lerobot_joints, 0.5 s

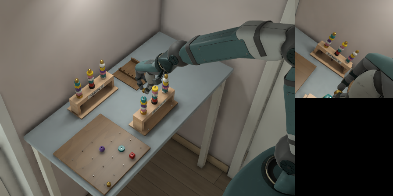R joints -12 9 118 15 7, 557 124 200, -1 8 -100, 99 10 0, 2, tips 15 34 125, 16 58 126, 7 44 67. Torso joints 581. Base. Camera -91 673 1090, 51 -44 -74, -64 -76 2
{"j1.pos": -11.8, "j2.pos": 9.4, "j3.pos": 118.3, "j4.pos": 15.1, "j5.pos": 7.4, "grip.pos": 2, "thumb_x.pos": 15.5, "thumb_y.pos": 34.3, "thumb_z.pos": 125.3, "index_x.pos": 16.0, "index_y.pos": 58.3, "index_z.pos": 125.7, "middle_x.pos": 6.7, "middle_y.pos": 43.6, "middle_z.pos": 66.6, "t1.pos": 581.3, "forward.pos": 0.0, "left.pos": 0.0, "turn_left.pos": 0.0}

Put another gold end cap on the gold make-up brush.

{"j1.pos": -11.9, "j2.pos": 11.4, "j3.pos": 119.1, "j4.pos": 12.3, "j5.pos": 7.4, "grip.pos": 1, "thumb_x.pos": 16.3, "thumb_y.pos": 42.1, "thumb_z.pos": 123.0, "index_x.pos": 17.0, "index_y.pos": 51.5, "index_z.pos": 123.6, "middle_x.pos": 6.6, "middle_y.pos": 43.5, "middle_z.pos": 67.2, "t1.pos": 581.4, "forward.pos": -0.3, "left.pos": 0.0, "turn_left.pos": 0.0}
